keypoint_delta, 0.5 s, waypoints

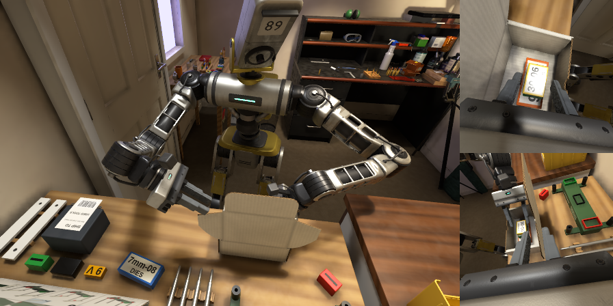R -51 421 343, 81 57 -10, -12 0 -99, 22. L 100 561 401, -61 79 7, 12 0 99, 54. Base. Camera 641, 1 61 79, 100 -2 0

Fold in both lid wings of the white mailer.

R500500500 L583426489480487462490488542 B500500500
